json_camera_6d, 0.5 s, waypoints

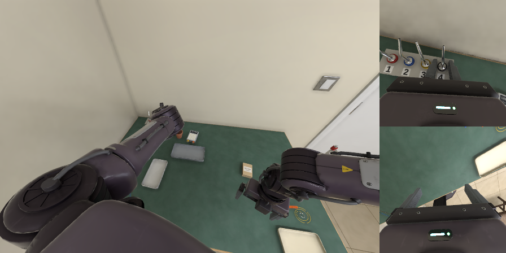R 233 285 457, 0 73 68, 84 37 -40, 110. L -178 -57 983, 0 0 100, 100 0 0, 28. Base. Head 33 43. Camera 711, 0 -73 -69
{"right": {"position": [0.233, 0.285, 0.457], "rotation": [0.546, -0.573, 0.611, 0.838, 0.372, -0.400], "gripper": 0.110}, "left": {"position": [-0.178, -0.057, 0.983], "rotation": [0.001, -1.000, 0.005, 1.000, 0.001, -0.002], "gripper": 0.028}, "base": [0.000, 0.000, 0.000], "head": [0.578, 0.750]}

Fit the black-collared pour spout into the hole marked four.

{"right": {"position": [0.233, 0.285, 0.456], "rotation": [0.546, -0.573, 0.611, 0.838, 0.373, -0.399], "gripper": 0.110}, "left": {"position": [-0.179, -0.056, 0.935], "rotation": [0.002, -1.000, 0.005, 1.000, 0.002, -0.003], "gripper": 0.028}, "base": [0.000, 0.000, 0.000], "head": [0.579, 0.753]}
